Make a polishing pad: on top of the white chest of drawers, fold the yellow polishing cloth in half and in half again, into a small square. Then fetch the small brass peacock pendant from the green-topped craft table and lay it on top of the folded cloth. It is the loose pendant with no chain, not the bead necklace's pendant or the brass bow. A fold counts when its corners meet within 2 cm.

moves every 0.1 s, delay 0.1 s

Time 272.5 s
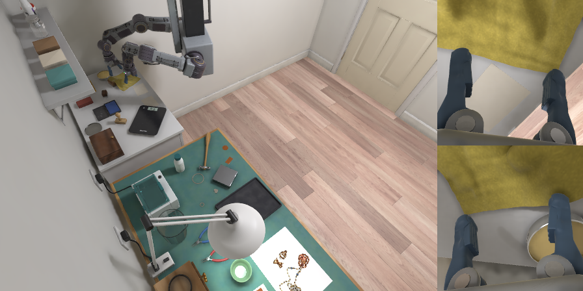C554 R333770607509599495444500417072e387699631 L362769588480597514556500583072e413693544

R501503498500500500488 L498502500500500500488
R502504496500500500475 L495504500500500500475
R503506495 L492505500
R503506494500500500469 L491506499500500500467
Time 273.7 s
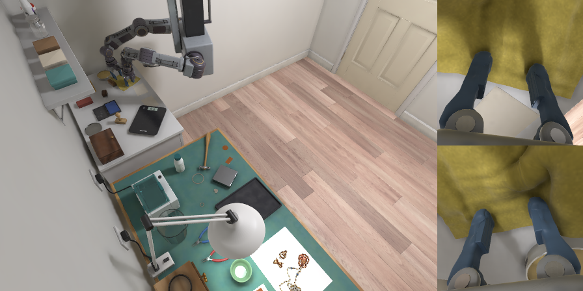C554 R335778604509599495444501417036e387704629 L358778588480597514556500583036e411699547

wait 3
L500501500
R500502500 L500502500
R500504500 L500504500
R500506500 L500505500
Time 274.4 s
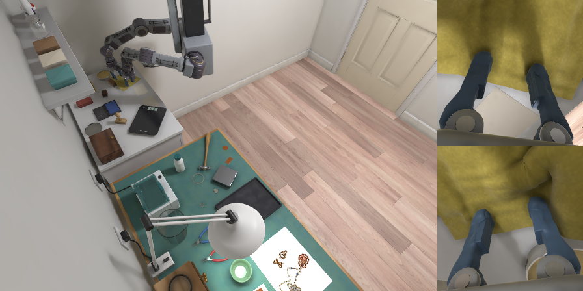C554 R335778604509599495443501417036e387704629 L358778588480597514556500583036e411700547

R500500500 L500500500
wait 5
R501501500 L500501500
R501502500 L500502500
hold
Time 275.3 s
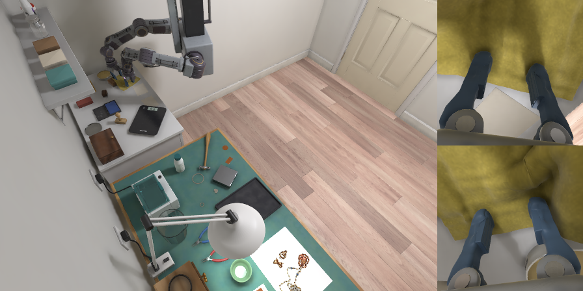C554 R335778604509599495443500418036e387704629 L357778588480597514556500583036e411700547

hold
R501503500 L501503500
R501504500500500500490 L501504500500500500490
R501505500500500500490 L501505500500500500490
R501506500500500500490 L501506500500500500490
R501507500500500500490
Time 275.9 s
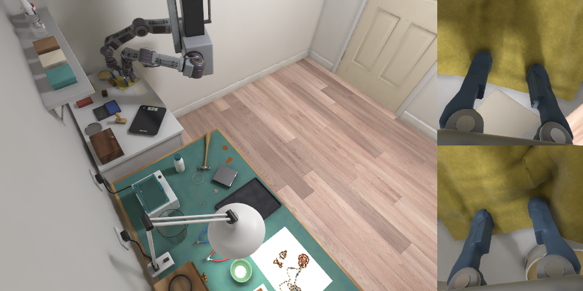C554 R334779604508600494444500417034e387704629 L357778588480597514556500583035e411700547

R502506500500500499490 L502506500500500500490
R503506500500500499490 L502506500500500500490
R503506500500500499490 L502506500500500500490
R503506500500500500493 L502506500500500499490
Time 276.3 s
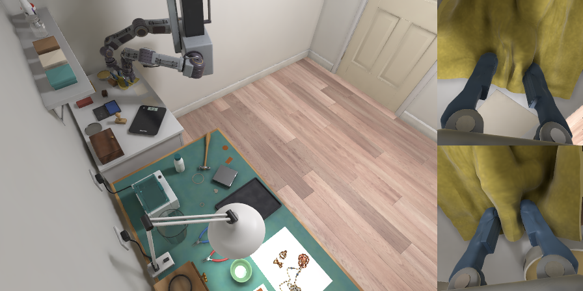C554 R334779604508600494444500417014e387704629 L357779588479597514556500583023e411700547

R503505500500500500495 L503505500500500499492
L503505500500500499492
hold
R503500501499500500500 L502500501499500501495
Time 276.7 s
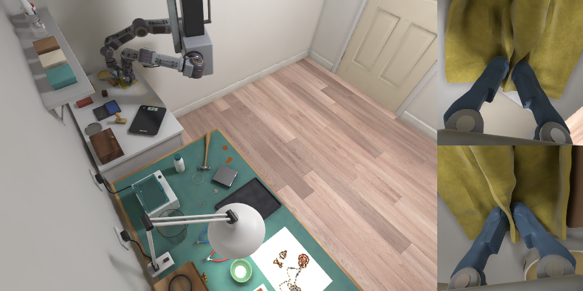C554 R334779604508600494444500417002e387704629 L357779588479597514556500583004e411700547

R503495501498500501500 L503495501497500502500
R504488502495500503500 L503487502495500503500
R502480503493500505500 L502479503493500505500
R501472503489500507500 L501472503489500507500
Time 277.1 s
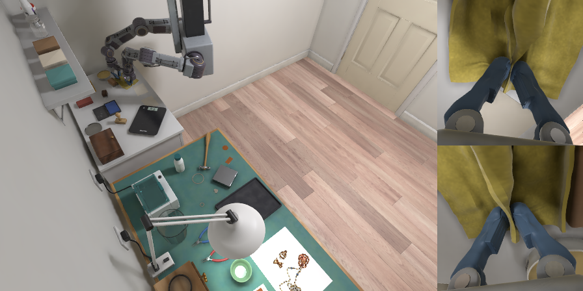C554 R335778604507599492444498417002e387702629 L358778588478597512556503583002e411699548

R501469503486500509500 L501469503486500509500
R501467502482500511500 L501468502482500512500
R501468500480500513500 L500469501480500513500
R499472499479500514500 L499474499479500514500e509493529
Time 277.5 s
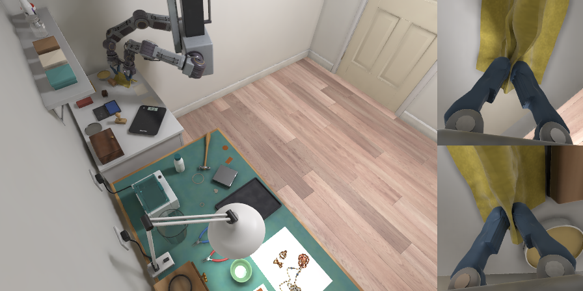C554 R335769605498598479445481419002e391690629 L358769589469595499555518581002e414692553

R499478498479500514500 L498479499479500515500e498516521
R498485497478500514500 L498486496480500514500e490534510
R498491497479500513500 L500492495484500510500e490533504
R498496498485500510500 Le493524502
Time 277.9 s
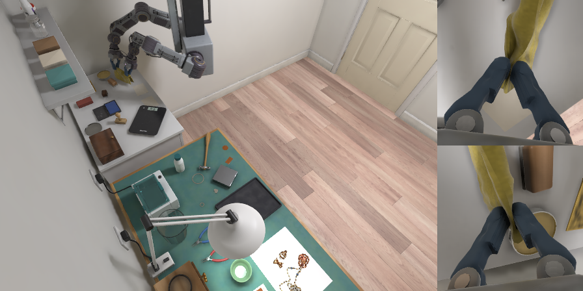C554 R335762605483589458450455426002e395681632 L357761589454587480550544575001e415693560

R499498499
hold
hold
hold
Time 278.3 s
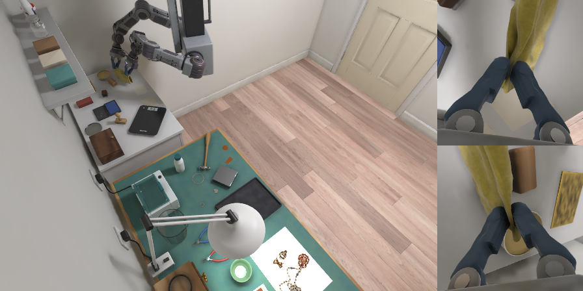C554 R335760604476581447454442433002e395680634 L358760587450582472548552570001e414699561

hold
hold
hold
hold
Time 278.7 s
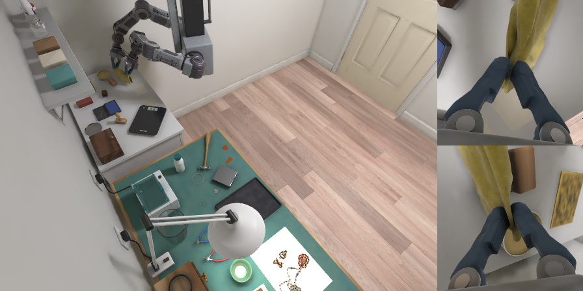C554 R335760604476581447454442433002e395680634 L358760588450582472548552570001e414699561

hold
hold
hold
hold
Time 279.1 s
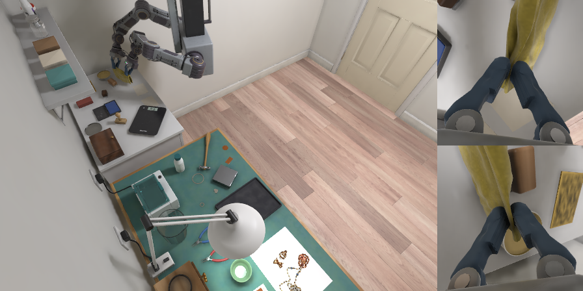C554 R335760604476581447454442433002e395680634 L358760588450582472548552570001e414699561

hold
hold
hold
hold
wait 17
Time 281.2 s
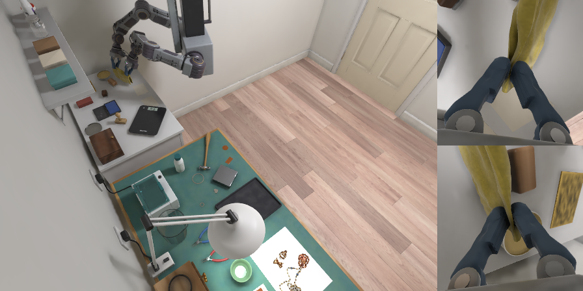C554 R335760604476581447454442433002e395680634 L358760588450582472548552570001e414699561

hold
hold
hold
hold
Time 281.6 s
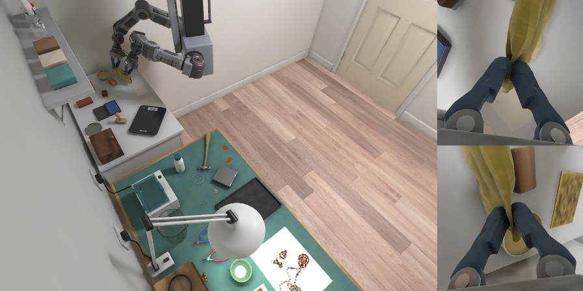C554 R335760604476581447454442433002e395680634 L358760588450582472548552570001e414699561

hold
hold
hold
hold
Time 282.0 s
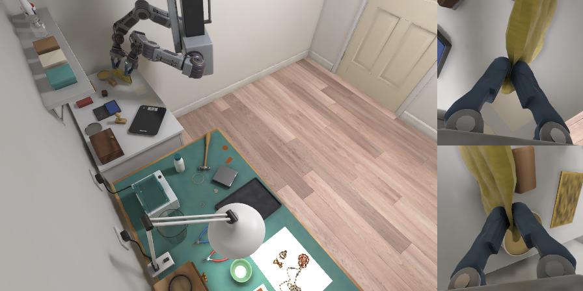C554 R335760604476581447454442433002e395680634 L358760588450582472548552570001e414699561

hold
hold
hold
hold
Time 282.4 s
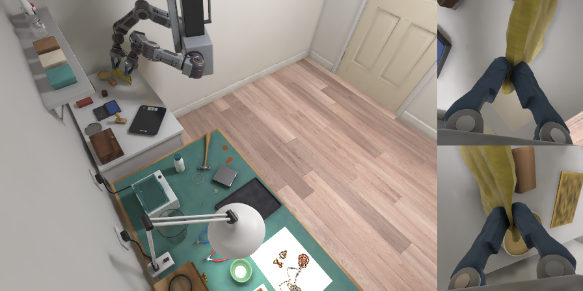C554 R335760604476581447454442433002e395680634 L358760588450582472548552570001e414699561

hold
hold
hold
hold
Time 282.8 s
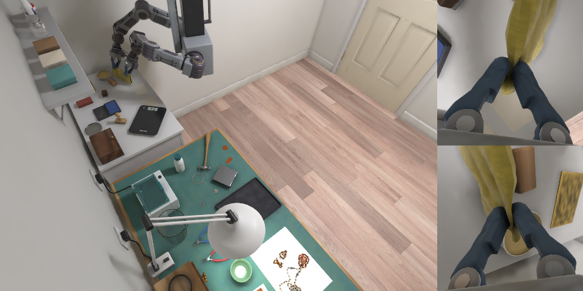C554 R335760604476581447454442433002e395680634 L358760588450582472548552570001e414699561

hold
hold
hold
hold
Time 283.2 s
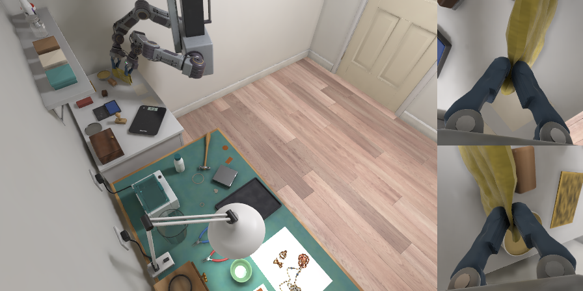C554 R335760604476581447454442433002e395680634 L358760588450582472548552570001e414699561

hold
hold
hold
hold
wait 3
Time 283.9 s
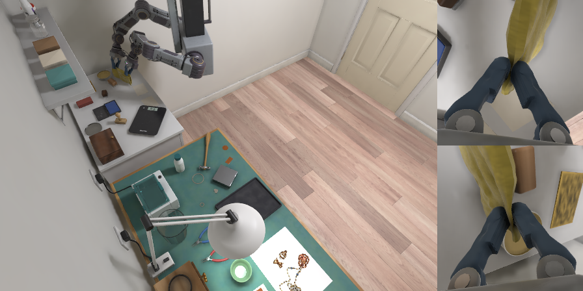C554 R335760604476581447454442433002e395680634 L358760588450582472548552570001e414699561

hold
hold
hold
hold
hold
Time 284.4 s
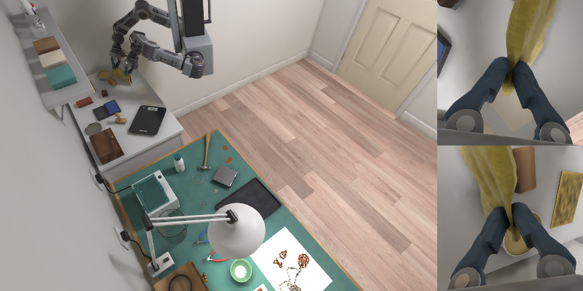C554 R335760604476581447454442433002e395680634 L358760588450582472548552570001e414699561

hold
hold
hold
hold
hold
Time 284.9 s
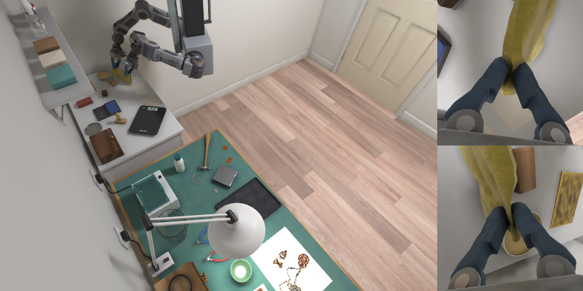C554 R335760604476581447454442433002e395680634 L358760588450582472548552570001e414699561

hold
hold
hold
L500500499
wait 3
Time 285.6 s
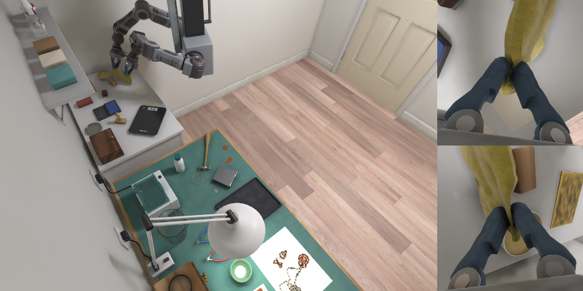C554 R335760604476581447454442433002e395680634 L358760587450582472548552570001e414699561

hold
hold
hold
hold
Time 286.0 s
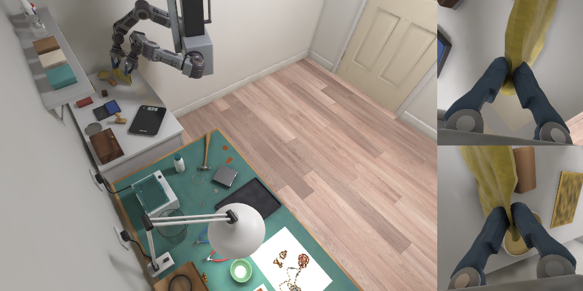C554 R335760604476581447454442433002e395680634 L358760587450582472548552570001e414699560

hold
hold
hold
hold
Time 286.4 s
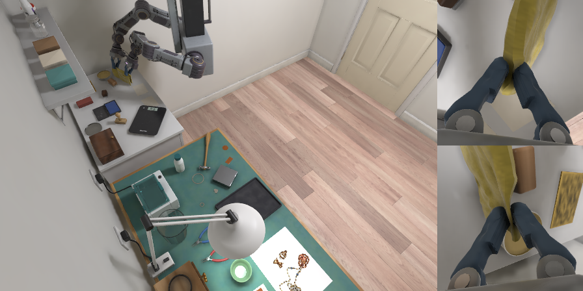C554 R335760604476581447454442433002e395680634 L358760587450582472548552570001e414699560

hold
hold
hold
hold
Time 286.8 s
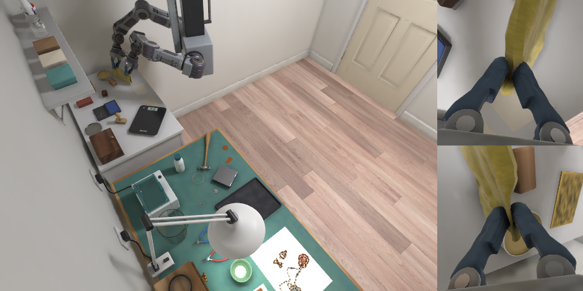C554 R335760604476581447454442433002e395680634 L358760587450582472548552570001e414699560

hold
hold
hold
hold
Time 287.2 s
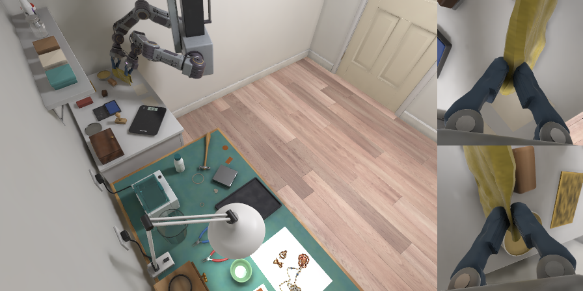C554 R335760604476581447454442433002e395680634 L358760587450582472548552570001e414699560

hold
hold
hold
hold
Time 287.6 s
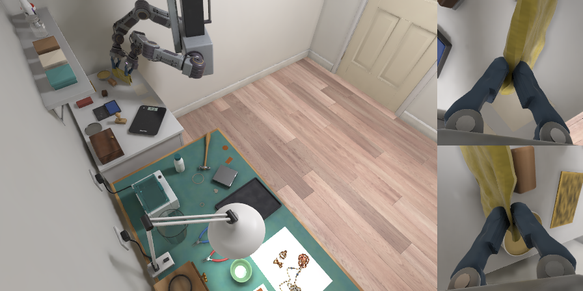C554 R335760604476581447454442433002e395680634 L358760587450582472548552570001e414699560

hold
hold
hold
hold
